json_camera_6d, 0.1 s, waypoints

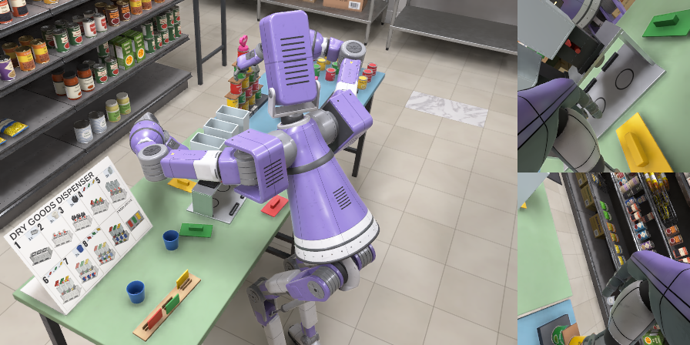R -53 -384 1957, -8 48 88, -99 7 -12, 38, tips 15 10 125, 15 83 126, 6 44 74, -10 40 66. L -294 -16 1845, 9 60 80, -91 -27 31, 57, tips 15 2 124, 14 -95 126, 7 -44 74, -10 -40 66. Base. Camera 1248, 3 -78 -63
{"right": {"position": [-0.053, -0.384, 1.957], "rotation": [0.115, 0.877, -0.466, -0.990, 0.065, -0.121], "gripper": 0.038, "thumb": [0.015, 0.010, 0.125], "index": [0.015, 0.083, 0.126], "middle": [0.006, 0.044, 0.074], "ring": [-0.010, 0.040, 0.066]}, "left": {"position": [-0.294, -0.016, 1.845], "rotation": [-0.400, 0.754, -0.521, -0.912, -0.271, 0.308], "gripper": 0.057, "thumb": [0.015, 0.002, 0.124], "index": [0.014, -0.095, 0.126], "middle": [0.007, -0.044, 0.074], "ring": [-0.010, -0.040, 0.066]}, "base": [0.000, 0.000, 0.000]}

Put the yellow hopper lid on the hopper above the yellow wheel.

{"right": {"position": [-0.053, -0.384, 1.957], "rotation": [0.122, 0.874, -0.470, -0.989, 0.070, -0.126], "gripper": 0.039, "thumb": [0.015, 0.010, 0.125], "index": [0.015, 0.083, 0.126], "middle": [0.006, 0.044, 0.074], "ring": [-0.010, 0.040, 0.065]}, "left": {"position": [-0.295, 0.005, 1.862], "rotation": [-0.421, 0.751, -0.509, -0.902, -0.285, 0.325], "gripper": 0.056, "thumb": [0.015, 0.001, 0.124], "index": [0.014, -0.095, 0.126], "middle": [0.007, -0.043, 0.073], "ring": [-0.010, -0.040, 0.065]}, "base": [0.000, 0.000, 0.000]}
